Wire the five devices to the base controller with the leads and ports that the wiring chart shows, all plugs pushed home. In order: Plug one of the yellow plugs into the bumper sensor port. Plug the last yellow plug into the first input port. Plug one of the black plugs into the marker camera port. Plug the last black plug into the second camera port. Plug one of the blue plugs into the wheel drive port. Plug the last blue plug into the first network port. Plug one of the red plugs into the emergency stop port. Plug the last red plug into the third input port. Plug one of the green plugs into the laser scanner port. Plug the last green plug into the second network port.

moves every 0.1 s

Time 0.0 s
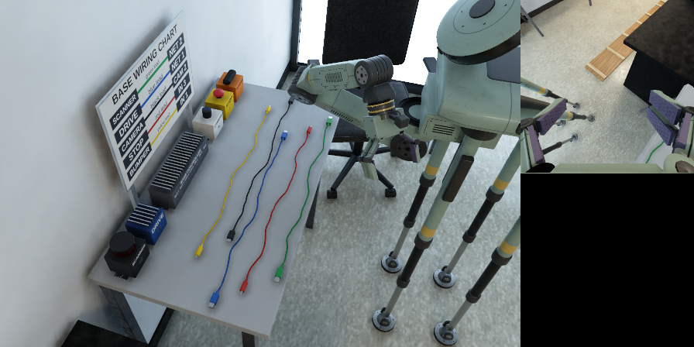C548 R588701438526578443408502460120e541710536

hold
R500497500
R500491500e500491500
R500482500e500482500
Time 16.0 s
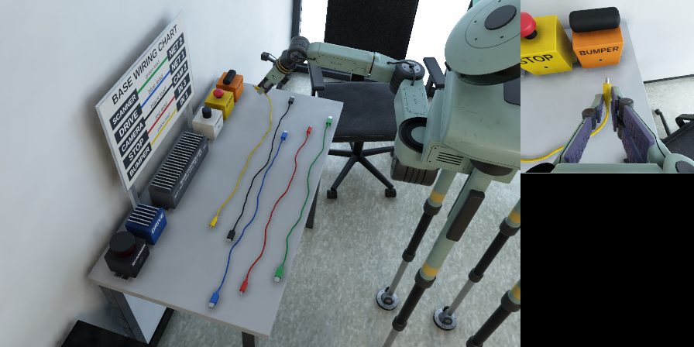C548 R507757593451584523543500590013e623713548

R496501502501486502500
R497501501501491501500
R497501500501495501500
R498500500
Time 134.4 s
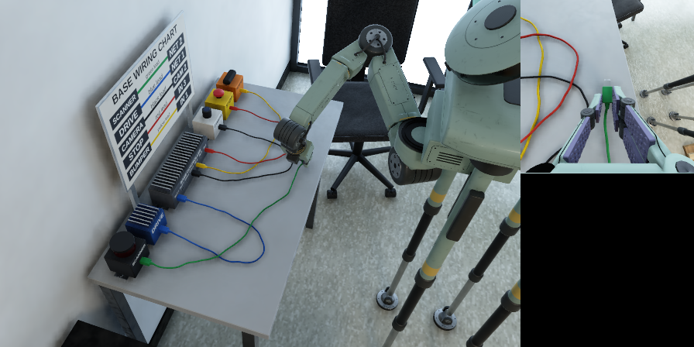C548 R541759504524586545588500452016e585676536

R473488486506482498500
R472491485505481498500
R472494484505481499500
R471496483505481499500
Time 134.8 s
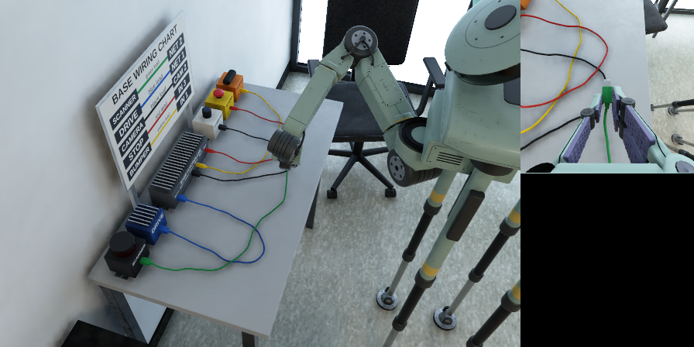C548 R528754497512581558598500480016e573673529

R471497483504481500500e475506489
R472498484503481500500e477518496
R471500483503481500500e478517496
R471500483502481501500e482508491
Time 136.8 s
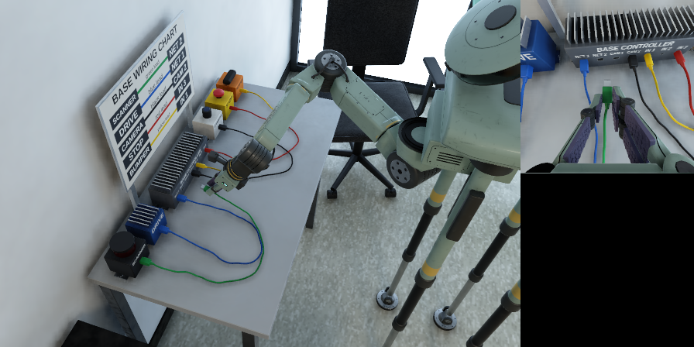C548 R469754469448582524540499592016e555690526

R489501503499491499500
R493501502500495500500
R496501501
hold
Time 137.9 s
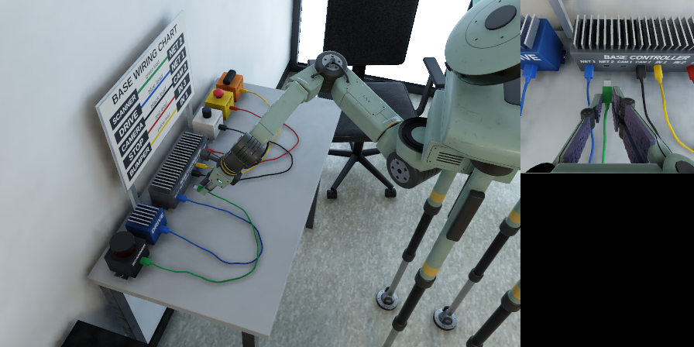C548 R464755470448584518531500595016e556692527

R485508505497500495500
R484509505498499495500
R485507504
R487505503
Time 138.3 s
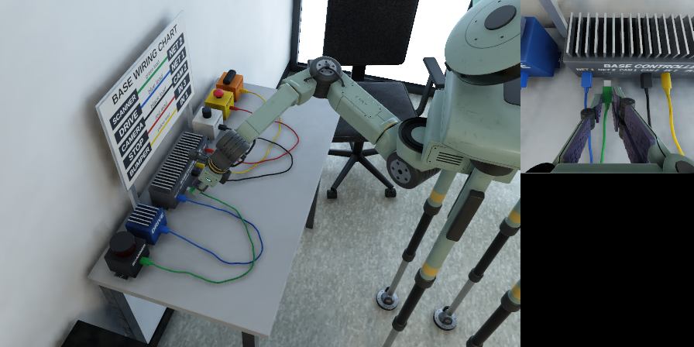C548 R458758472453587515531500595016e552695525

R490502503
R493500502
R495500502
R496500502
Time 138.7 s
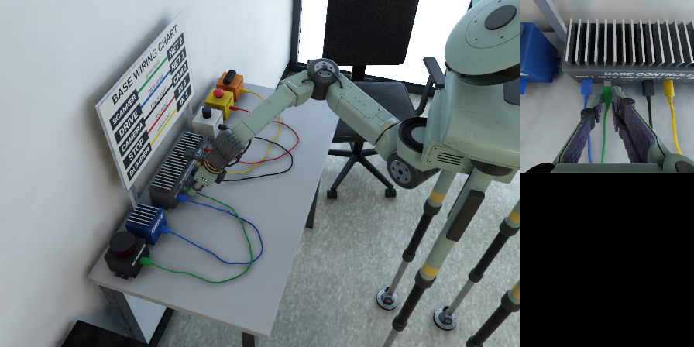C548 R455759473453587515531500595016e551696525

R497500502
R497499501
hold
hold
hold
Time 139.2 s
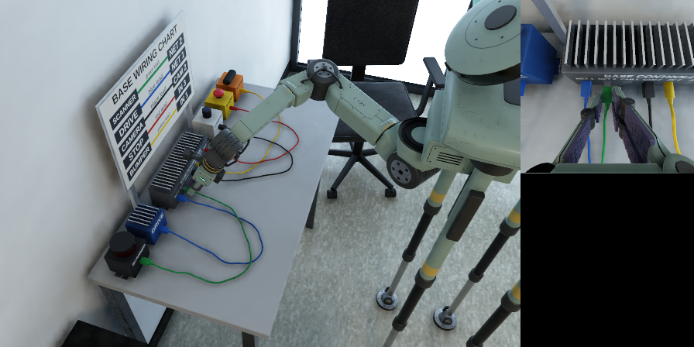C548 R455759473453587515530500595016e550697524

R496499502
R493499503
R491499503
R492499503
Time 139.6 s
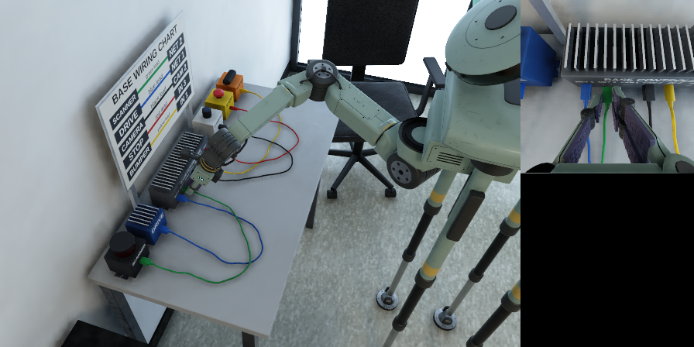C548 R453759473454588515530500595016e549697524

R491500503
R490500504
R492500503
hold
R496500502
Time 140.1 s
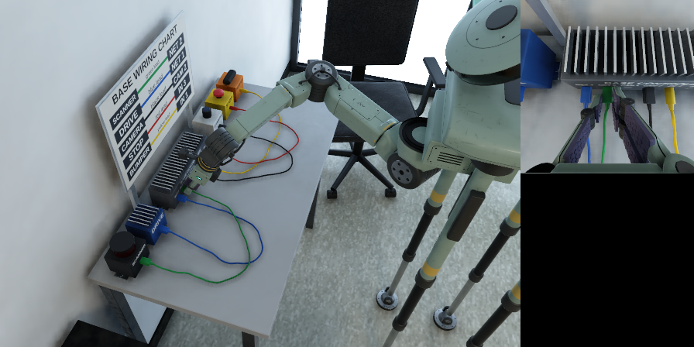C548 R452759474455588515531500595016e549697523

R499500501
R501500501
R502500500
hold
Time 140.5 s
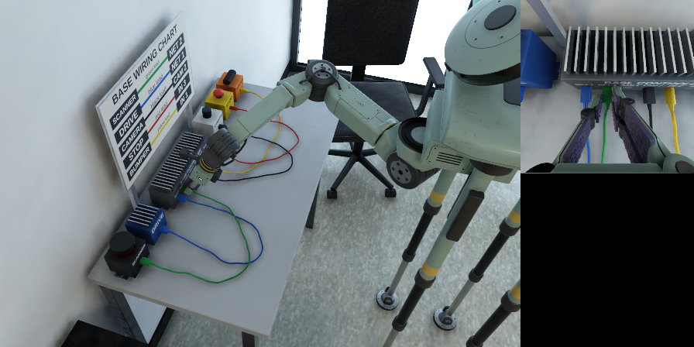C548 R452759474453587515530500595016e549697524

hold
hold
R501499500500501500510
R501499500500501499508
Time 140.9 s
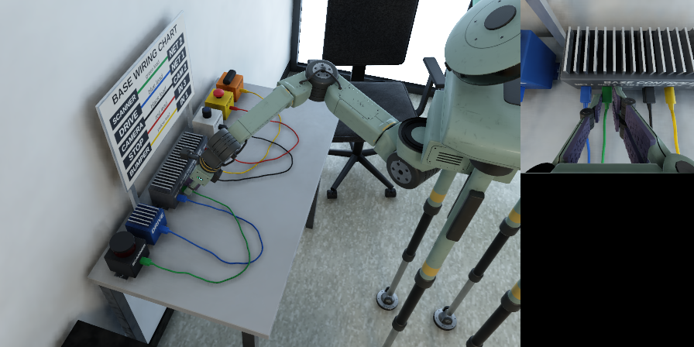C548 R452759474453587515531500595020e549697524

R500499500
R500500500500500500500
hold
hold
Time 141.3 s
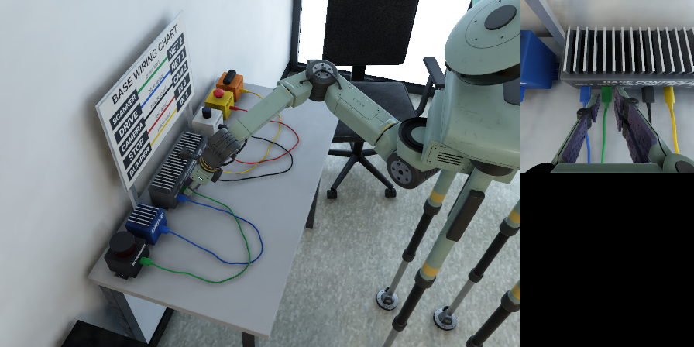C548 R453759474453587515531500595024e549697524

hold
hold
R502492499
R505483498500500500516
R509475497501500501500
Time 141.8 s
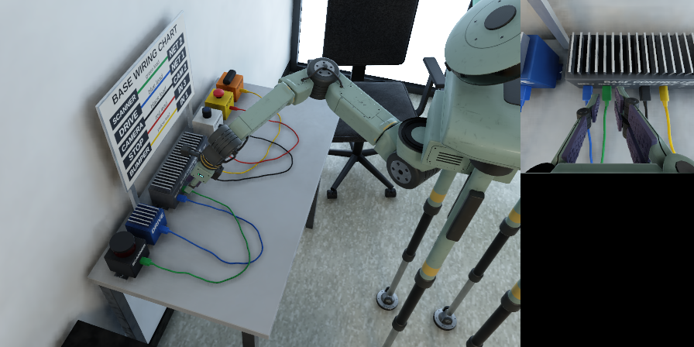C548 R454754473453587515531500595027e550695524

R514471495501500502500
R522467493501500503500
R530465490501500504500e518485509
R536466488502500505500e518492511
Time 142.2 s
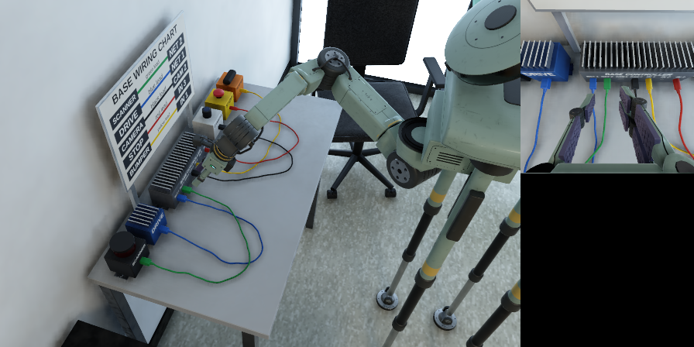C548 R464741470448584517531500595040e556688526

R539469487502500505500e518491510
R539472487502500504500e514496509
R539473487502500504500e511501509
R534477489501500503500
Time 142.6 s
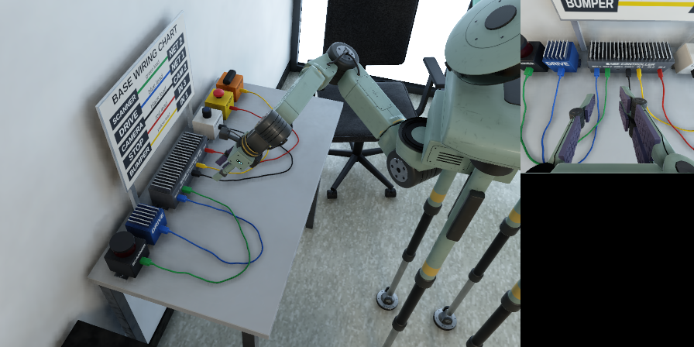C548 R480729465442579519531500595040e562687530

R528482491501500502500
R520487494
R513491496
R506496498
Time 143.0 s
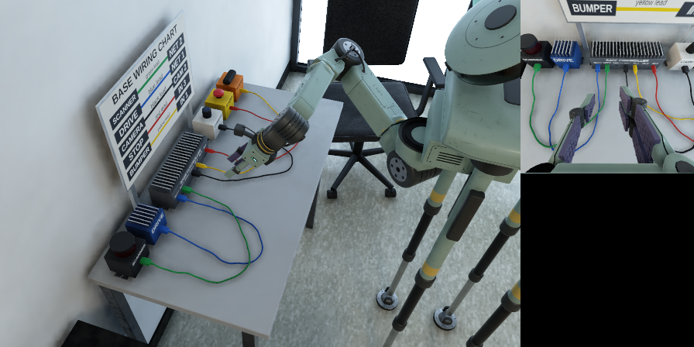C548 R488723462441578519531500595040e565684531

hold
R500501500500500500500
hold
R500500500
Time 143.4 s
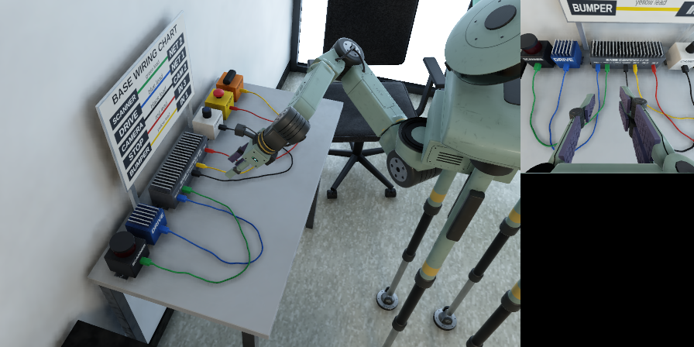C548 R488724462441578519531500595040e565683531

hold
hold
hold
hold
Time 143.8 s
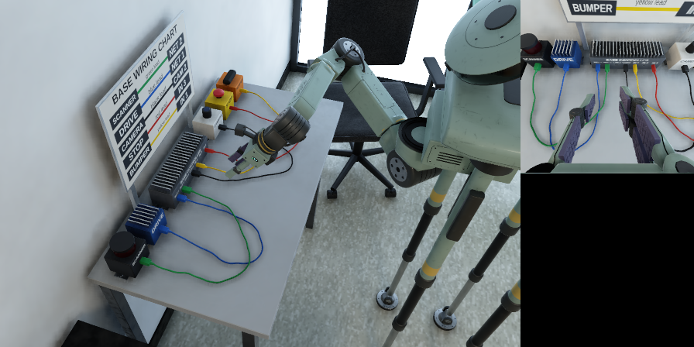C548 R488724462441578519531500595040e565683531

done
